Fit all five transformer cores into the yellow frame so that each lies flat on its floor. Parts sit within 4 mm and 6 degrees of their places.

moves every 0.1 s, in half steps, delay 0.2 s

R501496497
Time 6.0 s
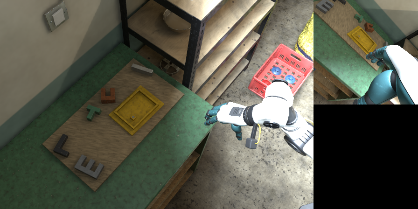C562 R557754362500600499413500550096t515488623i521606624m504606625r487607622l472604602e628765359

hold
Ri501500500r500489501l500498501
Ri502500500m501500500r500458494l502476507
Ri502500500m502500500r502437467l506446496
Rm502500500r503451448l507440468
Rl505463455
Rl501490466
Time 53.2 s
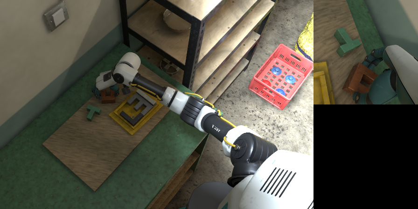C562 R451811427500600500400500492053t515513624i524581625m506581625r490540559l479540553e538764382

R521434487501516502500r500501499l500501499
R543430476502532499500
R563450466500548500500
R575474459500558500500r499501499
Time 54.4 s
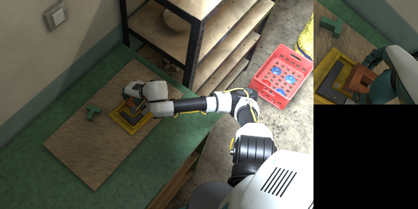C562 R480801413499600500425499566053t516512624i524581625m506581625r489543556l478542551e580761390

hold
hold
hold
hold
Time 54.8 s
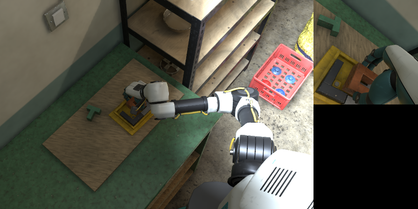C562 R481801413499600500427499568053t516512624i524581625m506581625r489543556l478542551e581760390

R497494497
hold
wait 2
R499498496
R498502494499498498500
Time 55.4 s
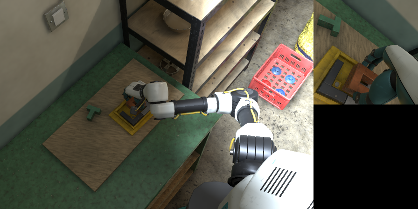C562 R481801413500600500426500568053t516512624i524581625m506581625r489543556l478542551e580761390

R499504496
R499502498
R499502498
R499502496
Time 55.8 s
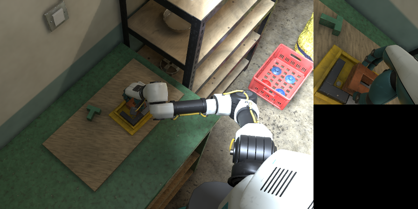C562 R481803412500600499426501567053t516512624i524581625m506581625r489543556l478542551e580763388

R499500496
R500496497
hold
hold
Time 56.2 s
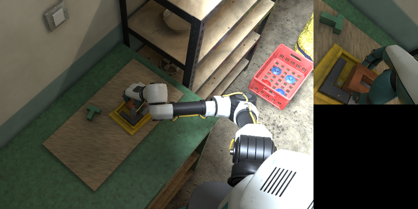C562 R481805412500600499426501567053t516512624i524581625m506581625r489543556l478542551e579765387

hold
R502496499
R503498500
R503502500
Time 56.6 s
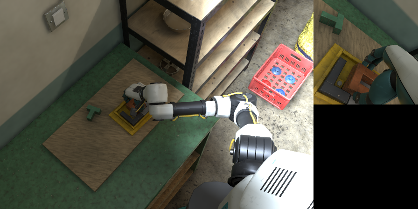C562 R481805412500600499426500567053t516512624i524581625m506581625r489543556l478542551e580765387

R500506497
R499508496
R499508496
R500504497
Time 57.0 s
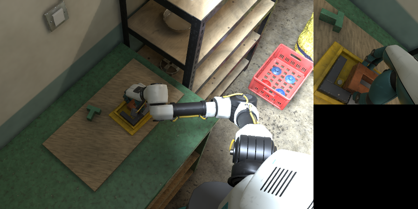C562 R481807413500600499426501567053t516512624i524581625m506581625r489543556l478542551e580765386

R500500497
R500498497
hold
hold
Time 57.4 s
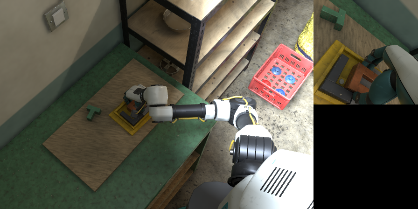C562 R481809413500600500426500567053t516512624i524581625m506581625r489543556l478542551e580767384

R500498497t501513499i500493500m500493499
Rt500499500i500499500m500499500
Rt500498500i500502500m500502500
Rt500496500i500504500m500504500
Rt500495500i500506500m500506500r500499502l500499501
Rt500496500i500504500r501497503l501497503
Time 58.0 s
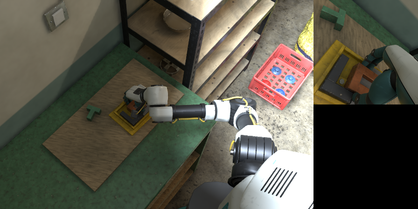C562 R481809413500600500426500567058t515510624i524583625m506582626r489543556l478542551e580768384

Rt500499500i500501500r500498506l500499503
Rr500499504l501499505
R499492498r500500503
R499480498r500500502l501499504
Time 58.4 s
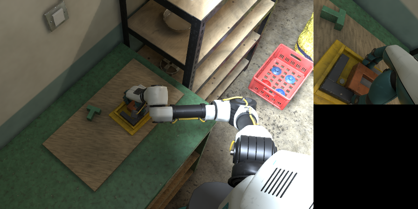C562 R481809412500600500426500567066t515506625i524587626m506587626r490540561l478540554e580768384

R499470498t500497500i500503500m500503500r500500502
R500468497r500500502
R492474497502506499500m500502500r500500502l500500501
R480486496502514499500
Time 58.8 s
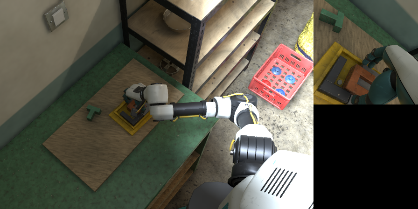C562 R481805413500600500426500567068t515505625i524588626m506589626r490540564l479539559e580765386

R461494494500528500500
R445498495500540500500
R431498491500550500500
R416498488500562500500
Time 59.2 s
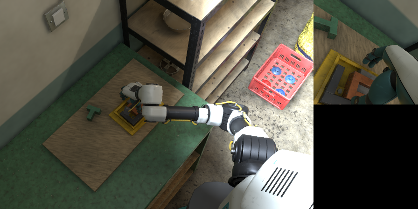C562 R476803412500600500436500577071t515504625i524589626m506590626r490540565l479539560e572772381

R404498488502572499500
R403498486502572499500
R408498485503568500500
R420500487503562500500
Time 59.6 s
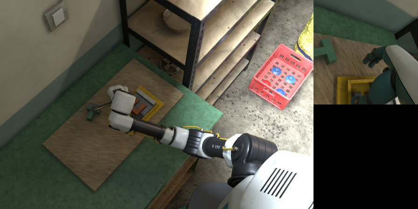C562 R459803410500600498475502597071t515504625i524589626m506590626r490540565l479539560e540782360

R434502491503552500500
R445504492503542500500
R451504492503538500500
R459504493501534502500
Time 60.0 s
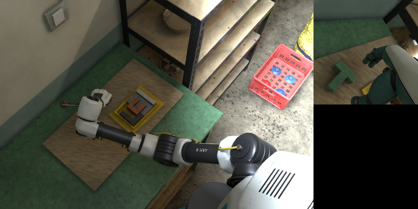C562 R443804408500600499515501599071t515504625i524589626m506590626r490540565l479539560e514771349

R468504493501526502500
R485502495500514500500
hold
hold
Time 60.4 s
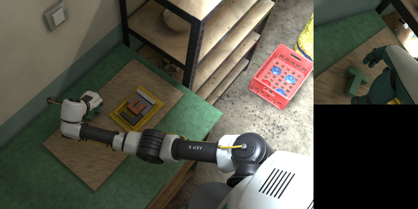C562 R435806407500600500535500594071t515504625i524589626m506590626r490540565l479539560e500756347

hold
hold
hold
hold
R503496497
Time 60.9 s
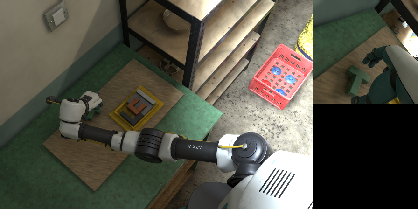C562 R435806407500600500536500593071t515504625i524589626m506590626r490540565l479539560e499754347

hold
R504496499
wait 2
R502498496
R503508497
R503520497501498502500
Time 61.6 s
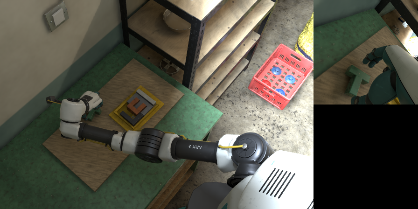C562 R435806407500600500536500593071t515504625i524589626m506590626r490540565l479539560e499754347

R503524497
R503522497t500506500i500495500m500494500
R502514496500500500500t500512500i500489500m500488500
R502508496i500489500m500488500
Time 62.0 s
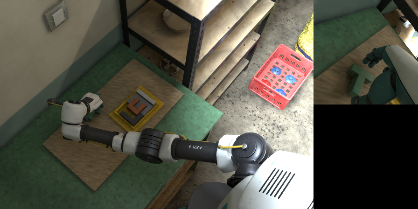C562 R435810407500600500535500594071t515504625i524589626m506590626r490540565l479539560e499755347

Rt500511500i500489500m500488500
Rt500503500i499499500m500498499
Rt500512499i499496499m500495498r500501498l500500498
R502500496t501521497i499492499m499492497r500500497l501500497
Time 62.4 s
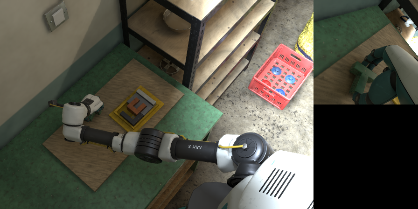C562 R435812407500600500535500594055t515511625i524581626m507580626r490540565l479539560e498754347

Rt501522497i499490499m499490498r500500497
Rt502523496i499488498m500487497r500500497l501501497
Rr500500497
Ri499488499r500500497l500500498
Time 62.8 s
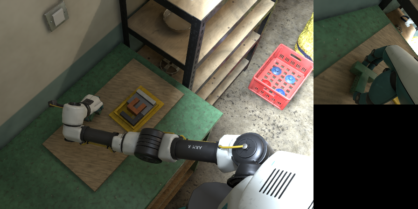C562 R435812407500600500535500594054t515513625i524581625m506581625r490540563l479539557e498754347

Rr500501497l500500498
hold
R503496497m499488498r500501498l500501498
R503484497
R504470499500498500500
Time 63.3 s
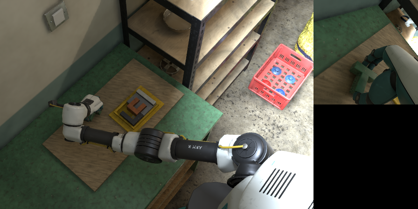C562 R435812407500600500535500594053t515512624i524581625m507581625r490541558l479540553e498754347

R513452499500490500500r500501499l500501499
R521442500501482502500
R533444498501474502500
R543458500502464499500r499501499l500500499
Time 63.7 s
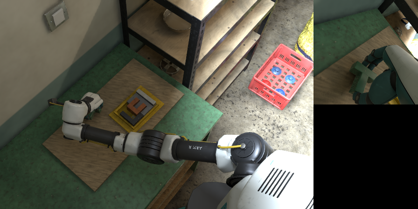C562 R436807407500600500531500595053t516512624i523581625m506581626r490542557l478541552e501757347

R551472501502454499500
R558484503500444500500
R569488504500436500500
R575492504500430500500
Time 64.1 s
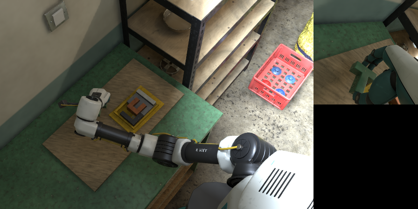C562 R445801408500600500504500600053t516512624i523581625m506581626r490543556l478542551e513771348

R576492503500426500500
R575492501501428502500
R572492501501430502500t500522496
R560492499500442500500
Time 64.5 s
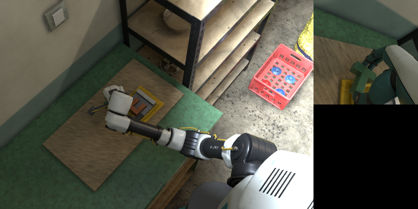C562 R460801409500600500456500590053t516512624i523581625m506581626r490543556l478542551e537782358

R541492499499458498500
R521492497498476501500
hold
hold
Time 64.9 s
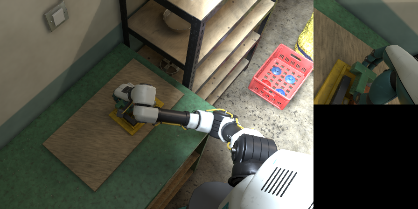C562 R471801410500600501427500568053t515512624i523581626m506581626r490543556l478542551e563777375

hold
hold
hold
hold
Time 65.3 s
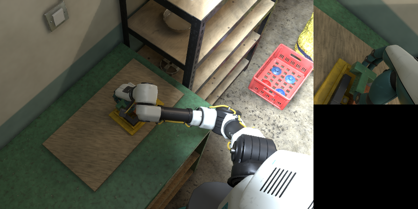C562 R471800410500600500426500567053t515512624i523581626m506581626r490543556l478542551e566775378

hold
R499494498
hold
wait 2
R500498497
